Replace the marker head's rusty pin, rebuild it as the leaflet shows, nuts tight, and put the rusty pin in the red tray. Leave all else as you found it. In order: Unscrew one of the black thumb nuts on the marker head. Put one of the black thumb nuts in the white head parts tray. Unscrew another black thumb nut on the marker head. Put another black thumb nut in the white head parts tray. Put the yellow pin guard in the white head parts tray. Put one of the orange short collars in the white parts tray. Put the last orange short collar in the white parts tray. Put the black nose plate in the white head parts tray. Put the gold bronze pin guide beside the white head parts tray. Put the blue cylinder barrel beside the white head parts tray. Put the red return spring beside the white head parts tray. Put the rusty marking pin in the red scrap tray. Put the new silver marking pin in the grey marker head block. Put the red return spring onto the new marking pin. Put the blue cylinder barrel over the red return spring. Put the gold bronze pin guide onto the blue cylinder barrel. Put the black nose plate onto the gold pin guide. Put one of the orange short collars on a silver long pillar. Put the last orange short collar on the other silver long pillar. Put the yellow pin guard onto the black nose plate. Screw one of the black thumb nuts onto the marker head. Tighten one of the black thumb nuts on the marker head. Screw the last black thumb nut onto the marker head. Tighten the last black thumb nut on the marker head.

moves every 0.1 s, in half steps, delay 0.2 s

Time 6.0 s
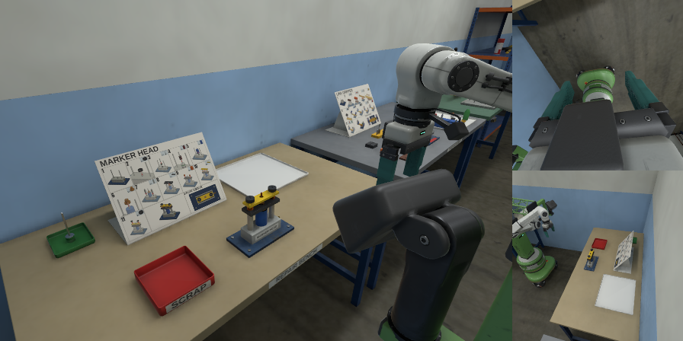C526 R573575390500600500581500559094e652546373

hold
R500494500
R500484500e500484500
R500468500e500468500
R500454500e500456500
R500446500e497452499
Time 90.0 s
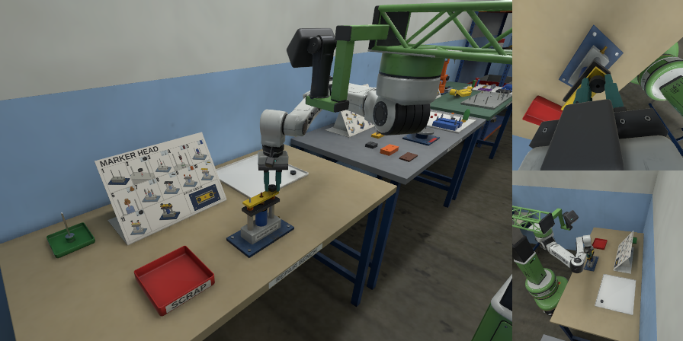C526 R513627471500600500596500529027e570557534

R500498500500380500500
R500498500500380500500e496472500
R500498500500380500500
R500498500500380500500e495472498
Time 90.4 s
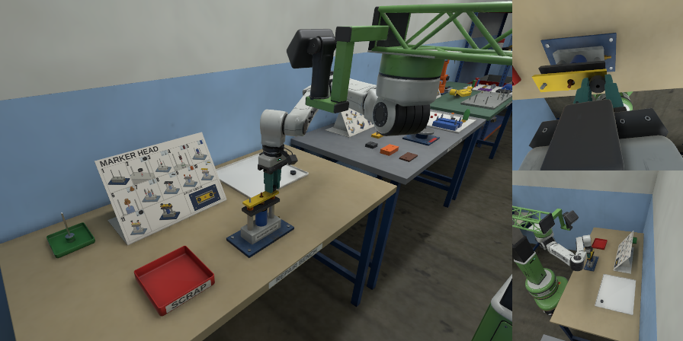C526 R513627471500600500540500592027e569552534

R500498500500380500500
R500498500500382500500
R500496500500382500500e493476494
R499496498500380500500
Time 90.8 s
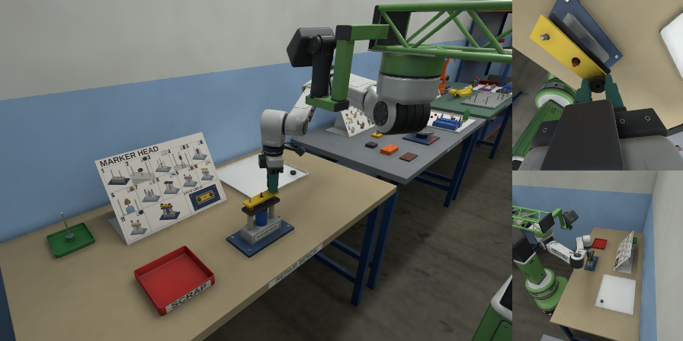C526 R513627471500600500465500594027e568547534

R499496498500380500500e494472496
R499496498500380500500
R499496498500380500500e493472494
R499496498500380500500
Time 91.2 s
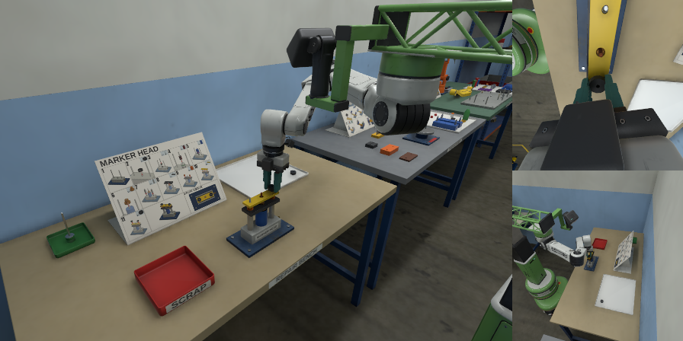C526 R513627471500600500403500524027e567542533

R501496497500380500500
R502496499500382500500e495474494
R502494499500382500500
R502494499500380500500
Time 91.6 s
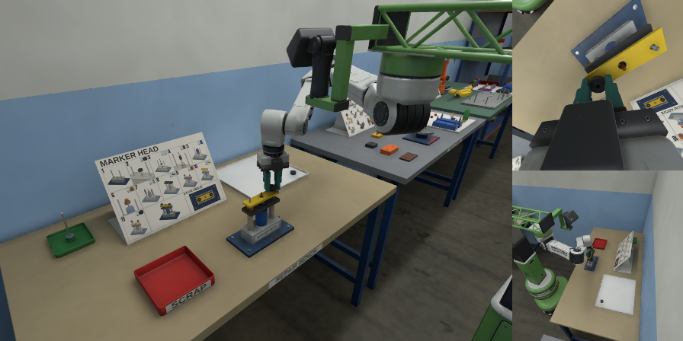C526 R513627471500600500413500450027e565537532

R501494497500380500500e495476494
R502494499500380500500
R502494499500380500500
R500496500500380500500e494476492
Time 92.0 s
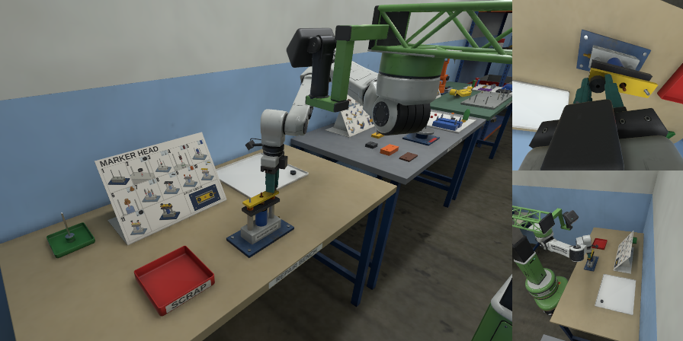C526 R513626471500600500493500400027e564533531

R500498500500408500500
R500498500500454500500
hold
hold
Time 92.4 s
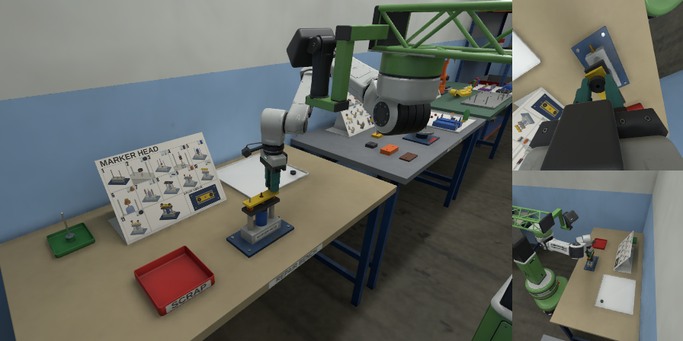C526 R513626471500600500544500410027e564530530

hold
R500484500
R501470502
R505470517500508500500
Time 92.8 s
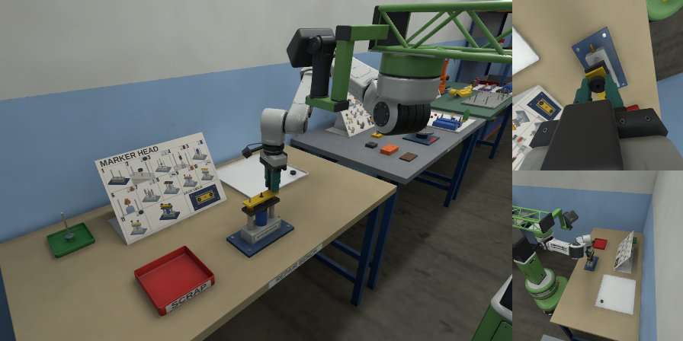C526 R513624471500600500545500411027e564529529

R510482537500518500500e542502512
R515496568500528500500e570526526
R520510594500532500500
R524518608500538500500
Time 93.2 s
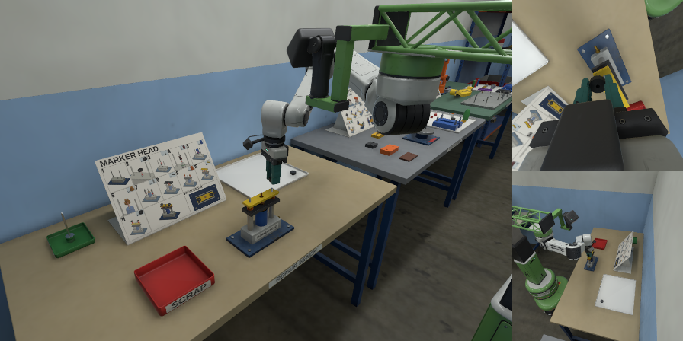C526 R515621482500600500531500405027e573528532

R526522609502540499500
R526526609502544499500
R525528609502546499500e562512505
R524530608500548500500e556512503
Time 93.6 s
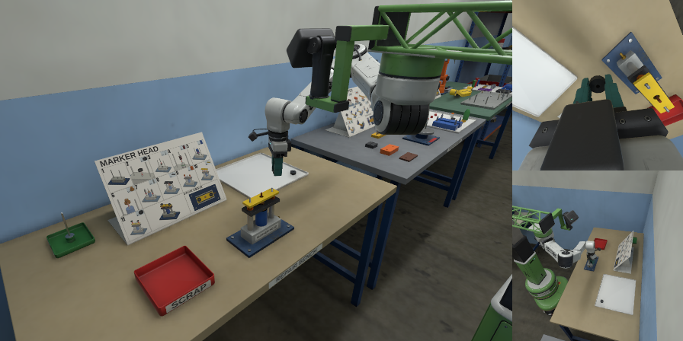C526 R520626502500600500505500400027e591532535

R523532606500550500500
R525536605502550499500
R523536606503550501500
R522540604501548502500
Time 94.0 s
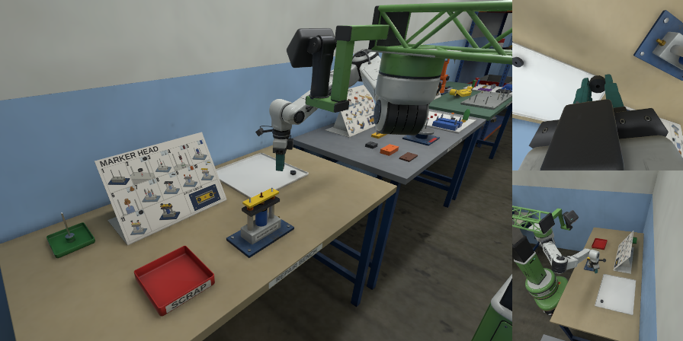C526 R525634527501600500465500406027e601536536

R524544603500546500500e519532503
R522548600502544499500e508534503
R522552598502542499500e502542504
R521562591502540499500e497552503
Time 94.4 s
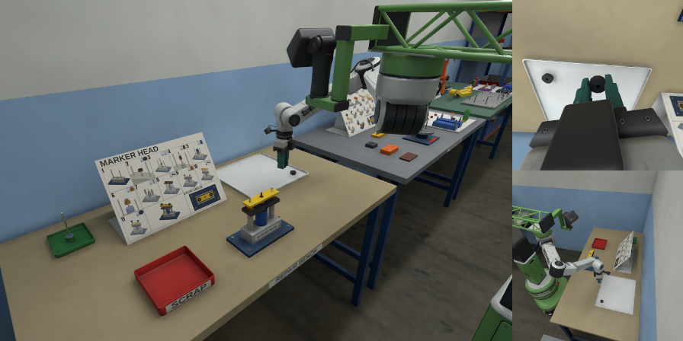C526 R529642546500600500439500421027e605544537

R518570584501536502500e491554504
R512576562501528502500
R508578538502520499500
R503560516502512499500
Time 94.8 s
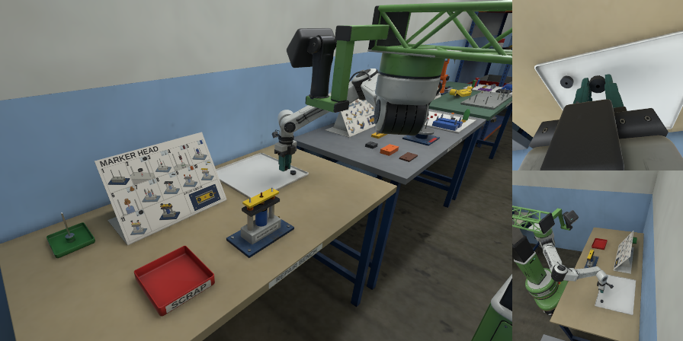C526 R534659565500600499420500441027e604556537

R500540504
R498518501
hold
hold
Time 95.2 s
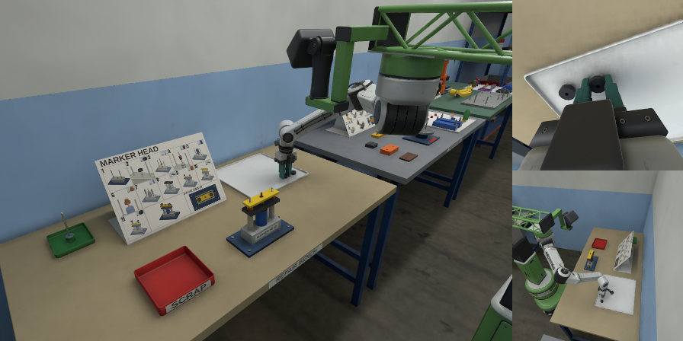C526 R534666566500600500417500444027e602563537

R499500498500500500521
hold
hold
hold
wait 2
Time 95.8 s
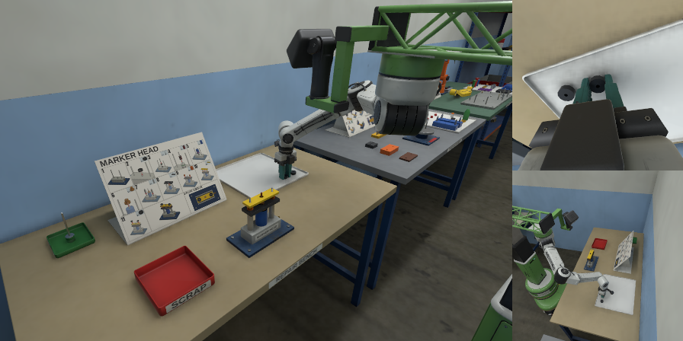C526 R534666566500600500417500444040e601563537

R500496500
R500480500
R501460497e505466502
R495436483500508500500
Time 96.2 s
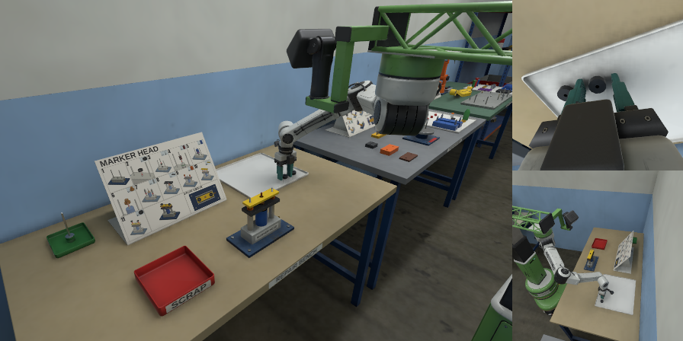C526 R534666566500600500417500444048e602562537

R488424464500516500500
R484424439500524500500
R478430420500530500500e510446498
R472438407500534500500
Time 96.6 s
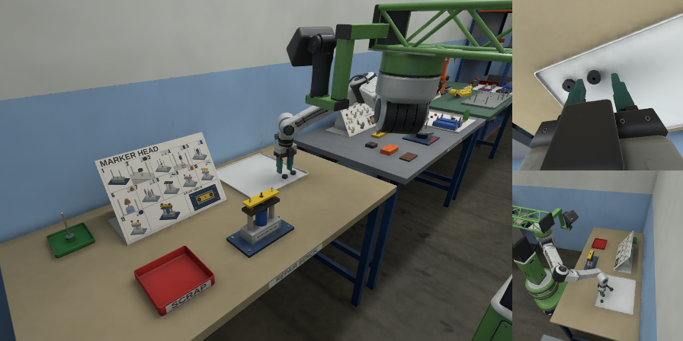C526 R532652561500600500413500450048e605552537

R470444402500536500500
R471450399497540499500
R470454397497544499500e476474500
R472458397500544500500e471474500
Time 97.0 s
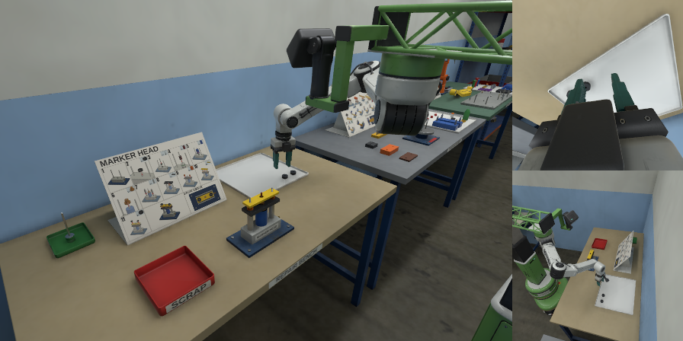C526 R526640541500600501404500473048e604543537

R471460395500546500500e462478499
R469462396498546501500e458482499
R468464394498548501500
R468466394497548499500
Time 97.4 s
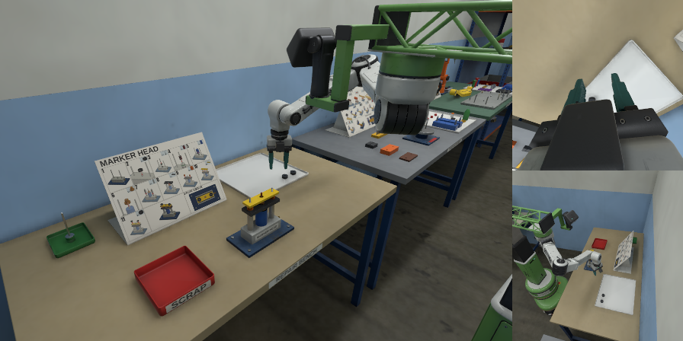C526 R520631519500600501400500506048e596538537

R468468394499546498500
R470472393500544500500e423490490
R469474391500542500500
R467478392498540501500
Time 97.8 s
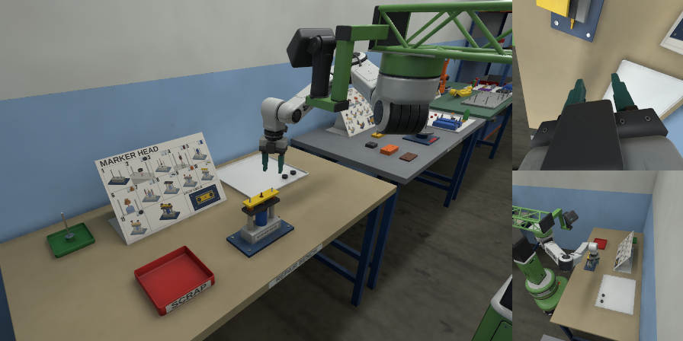C526 R513623494500600501410500543048e583537536

R467482392498538501500
R471492395500534500500e405504472
R473504405500530500500e407510467
R481524436498522501500e438524479
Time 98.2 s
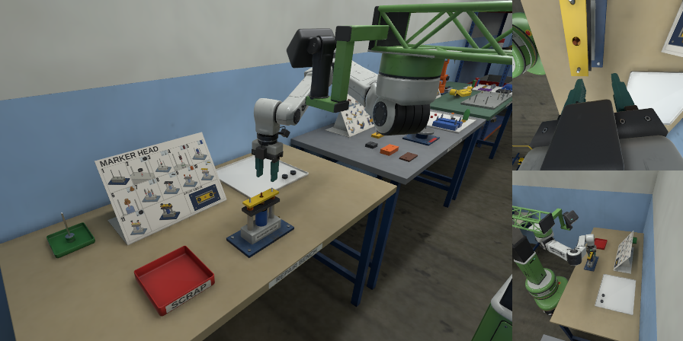C526 R506620471500600501424500565048e563537531

R491542469497514499500
R498546490
R501540497500502500500
R501524502
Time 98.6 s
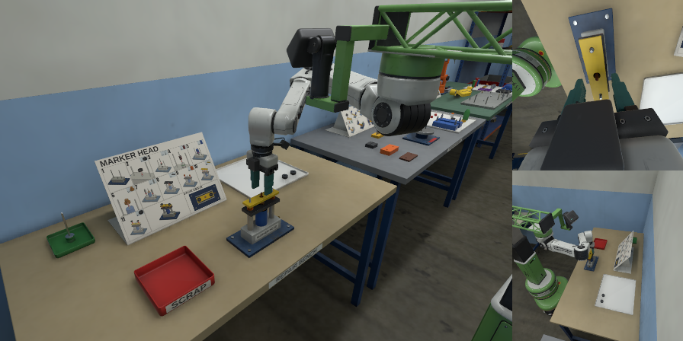C526 R503626463501600500432501574048e553543528

hold
hold
hold
R500500500500500500460
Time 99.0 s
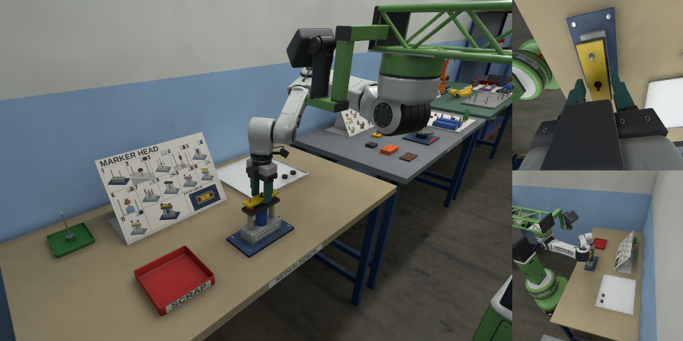C526 R503630463500600500433500574048e553546528

R500500500500500500460
R502500499500500500460
R502498499
R500498500500500500460
R500498500500500500464
hold
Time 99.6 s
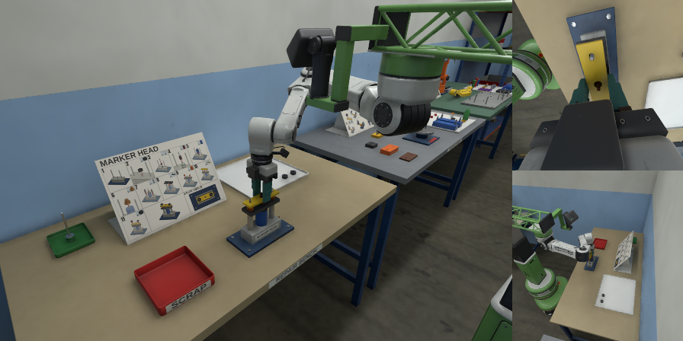C526 R503630463500600500433500574036e553546528

R500500500
R500490500
R500474500
R501460502
R501456502e509464500
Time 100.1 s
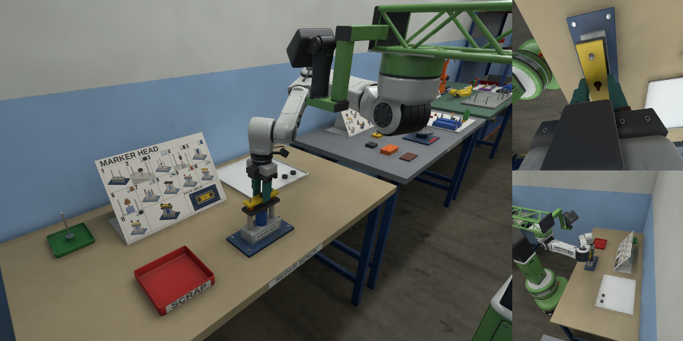C526 R503629463500600500433500574035e554544528

R504464518e519464503
R509480544
R513496573
R517506593
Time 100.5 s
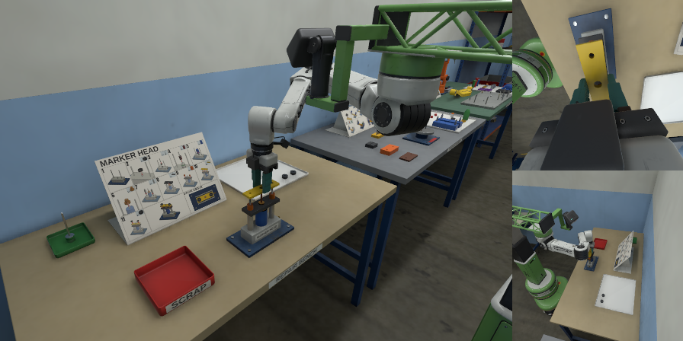C526 R504621465500600500433500574035e558538529

R520512605
R522516608e584500522
R521518607e575500515
R521520607e568504511
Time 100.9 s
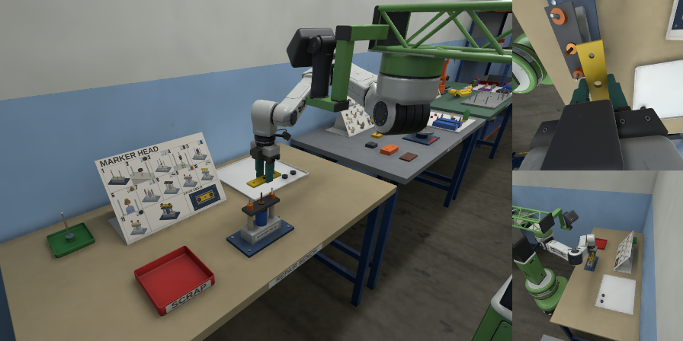C526 R508622485500600499433501574035e576538535

R519522607e561508508
R520524605e555508506
R520524605e550508504
R520524605
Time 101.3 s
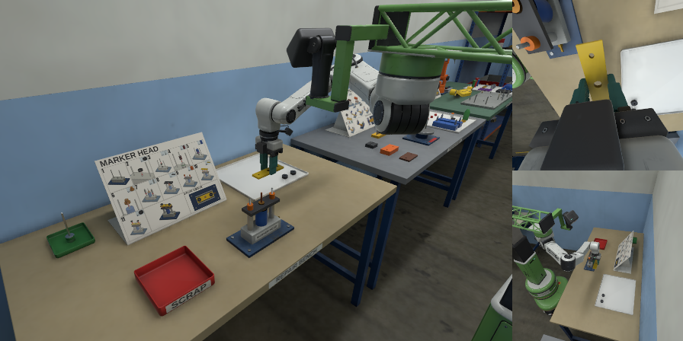C526 R512628511500600499433501574035e589540537

R518526606
R518528604
R519532603e521520502
R519532603e512518501
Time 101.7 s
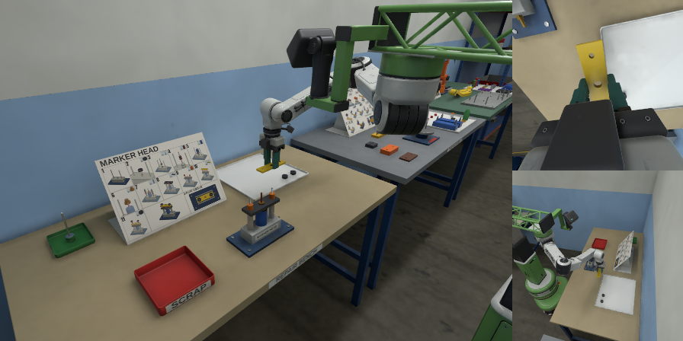C526 R516634533500600499433501574035e596544537

R519534603
R519538601
R519540601
R518544599
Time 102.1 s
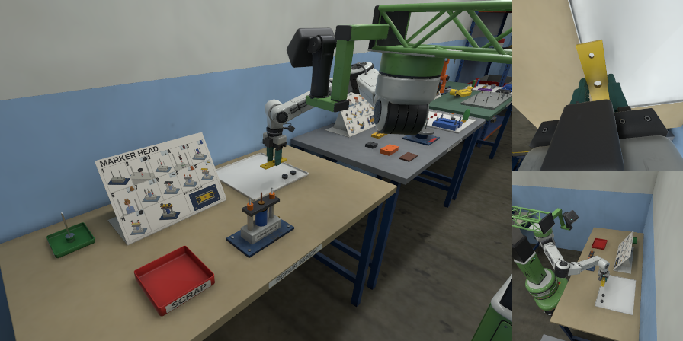C526 R520640552500600499433501574035e598550538

R517550593e480544500
R516558589e472548497
R514566575e467554495
R509572551e466556493
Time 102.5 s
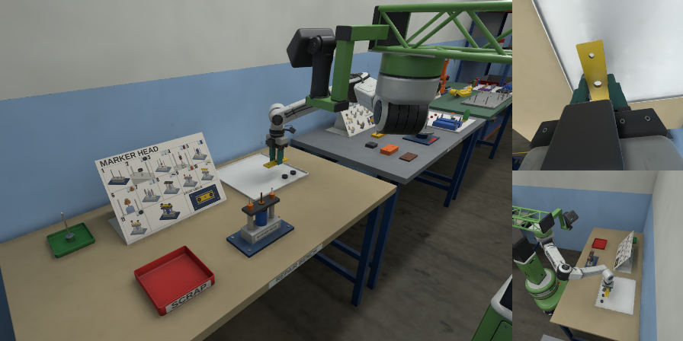C526 R524651573500600499433501574035e594560538

R503568527e472546491
R500546511
R498524501
R499512498
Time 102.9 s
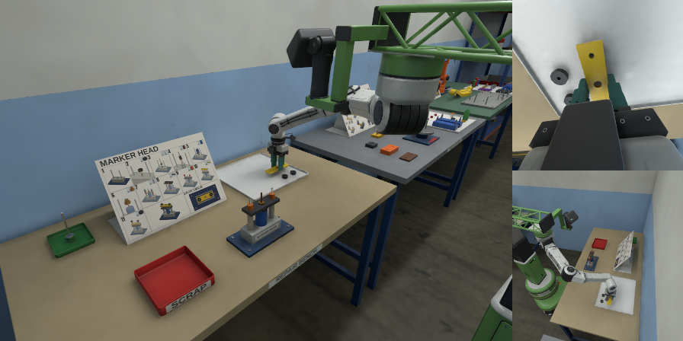C526 R526665582500600499433501574035e588569536

hold
hold
R499500498500500500513
hold
hold
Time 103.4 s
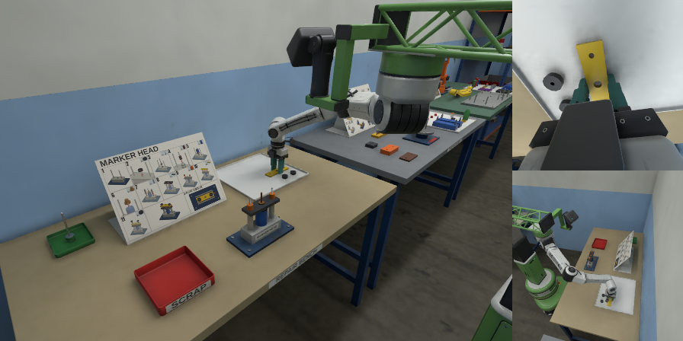C526 R526667582500600500433500574035e588570536

hold
hold
hold
R500496500
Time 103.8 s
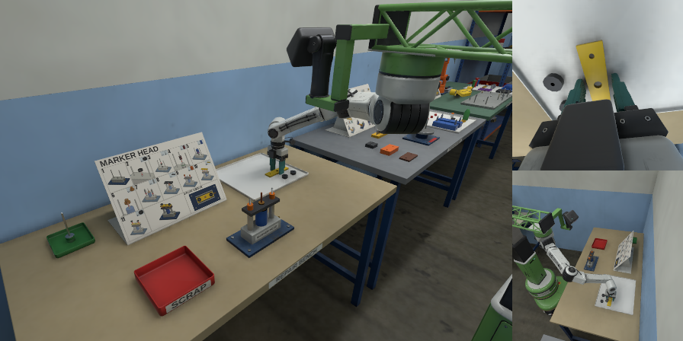C526 R526667582500600500433500574048e587570536

R500482500
R499466498
R496454482
R491448460
R484446435e529452507
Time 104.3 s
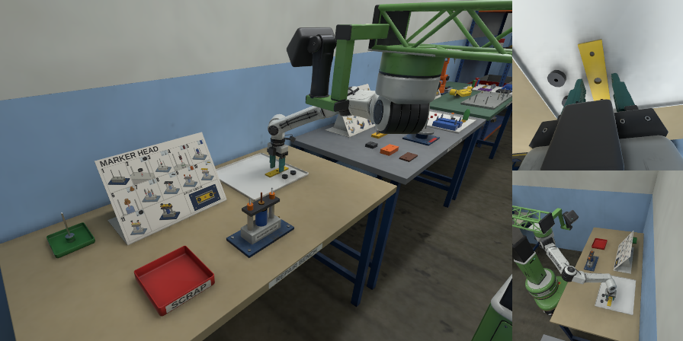C526 R525661581500600500433500574048e590566537

R480448415e522446505
R477452403
R476452401
R475460399
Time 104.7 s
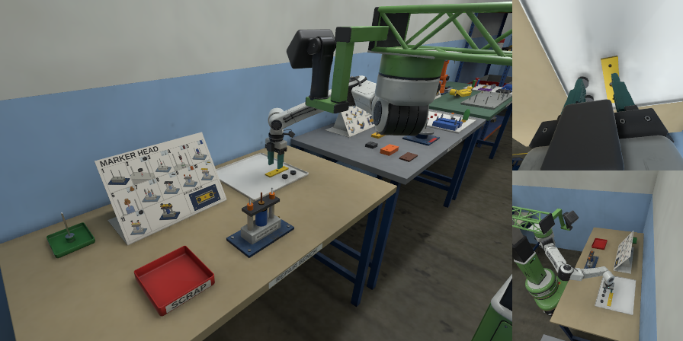C526 R521649562500600500433500574048e595556538

R475458399e496466500
R474460398e491468500
R474462398e482474499
R474466398e475476498
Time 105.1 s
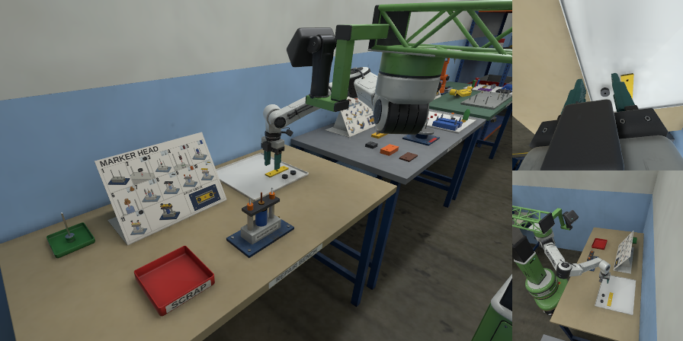C526 R515640541500600500433500574048e595549538

R474464398e471478498
R476466397e471482498
R476466397e463482497
R475470395e454482494
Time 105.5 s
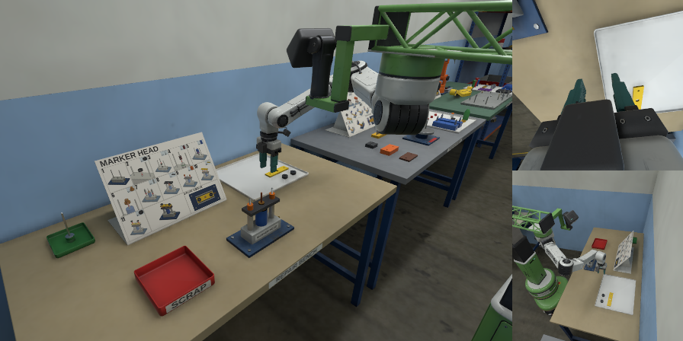C526 R511634522500600500433500574048e590544537

R474470398
R474470398
R473472396
R475472395
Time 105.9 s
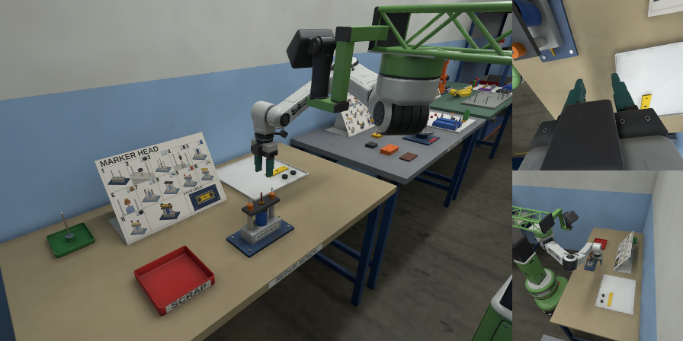C526 R505627497500600500433500574048e579541536

R475474395e425490479
R475476395e421488474
R473480394e416496469
R473486394e413500462
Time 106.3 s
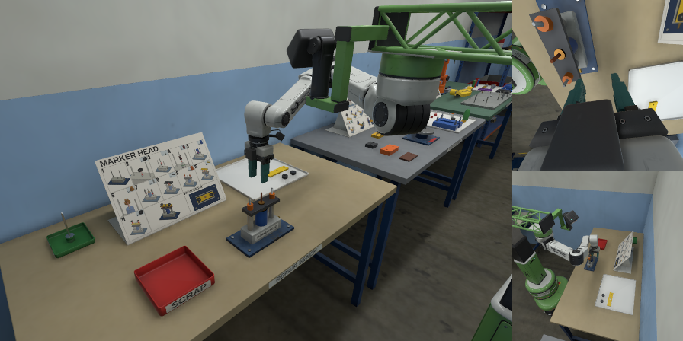C526 R500622478500600500433500574048e563539531

R475492399e415500457
R483506422e434510464
R488522448
R493544475
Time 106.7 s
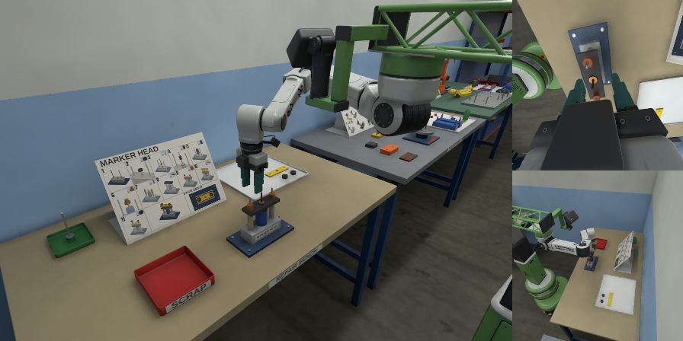C526 R495622456500600500433500574048e546540523

R498556490
R500554500
R500542500
R500524500
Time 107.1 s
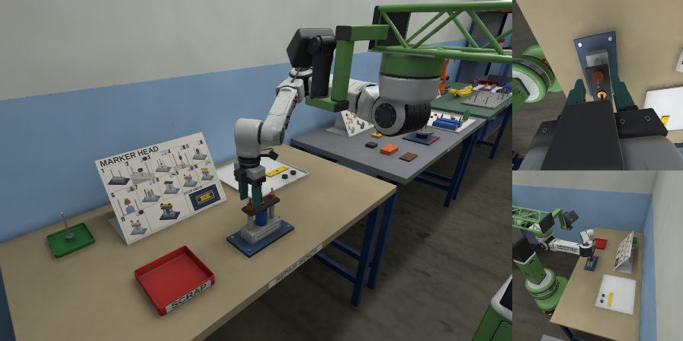C526 R494632454501600500433500574048e542548522

hold
hold
hold
R500498500500500500460
R500498500500500500460
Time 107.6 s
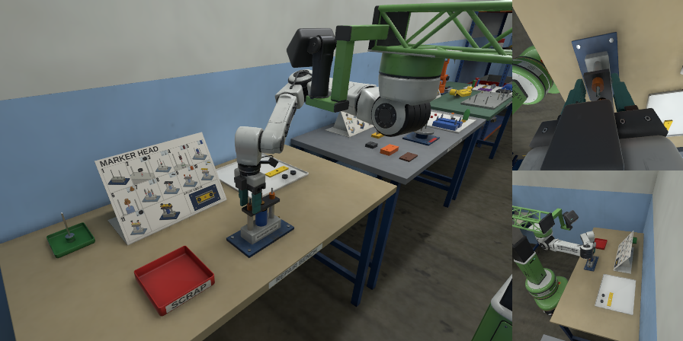C526 R494634454500600500433500574048e541550522

R500500500500500500460
hold
R502500499500500500460
R502498499500500500463
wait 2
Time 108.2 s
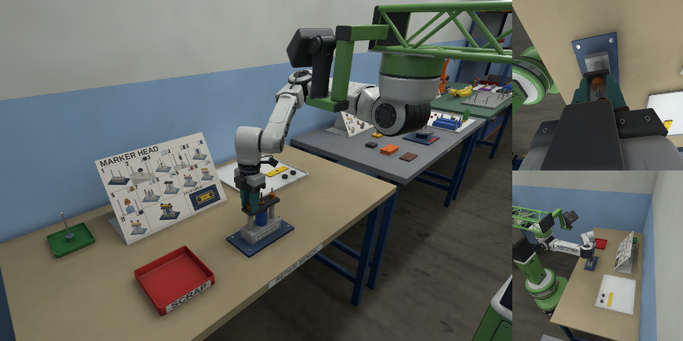C526 R494634454500600500433500574020e542550522

hold
hold
R500490500
R500472500e503476501
R500454500e505462502
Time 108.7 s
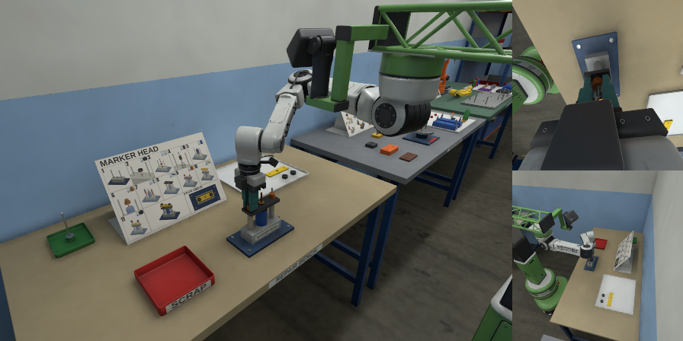C526 R494634454500600500433500574019e542550522

R500440500e507456501
R503442507e516458506
R507458521
R515480548
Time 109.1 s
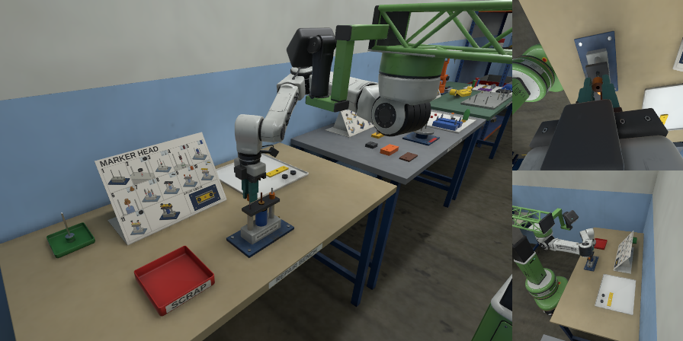C526 R495621455500600500433500574019e543542522

R522498578
R529512599
R532518606e590500539
R534522605e586500532
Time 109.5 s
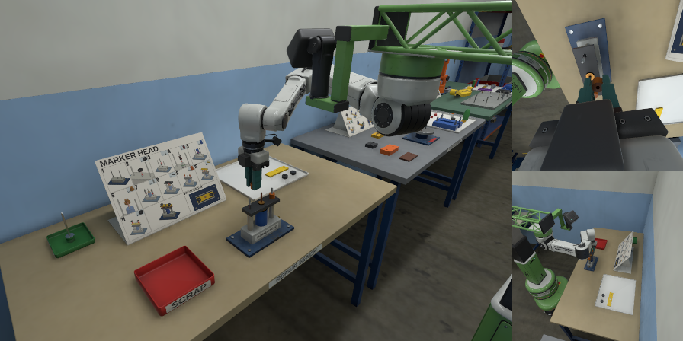C526 R499622472500600499433501574019e557540529

R531526604e585506528
R531528604e580508522
R531530604e575508517
R531532604e569512513
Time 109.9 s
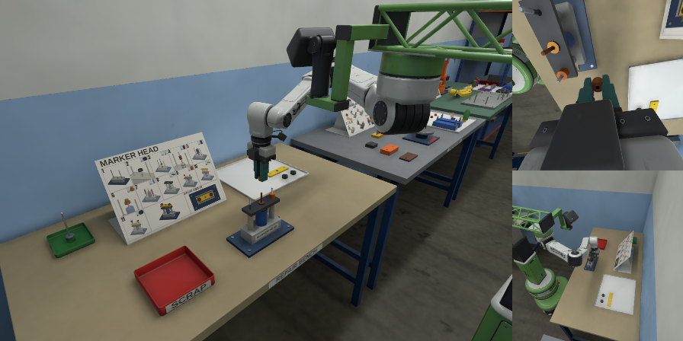C526 R505627492500600499432501574019e575541535

R531532604e566514510
R530534603e555514506
R532536602e550514504
R529540601e543516503
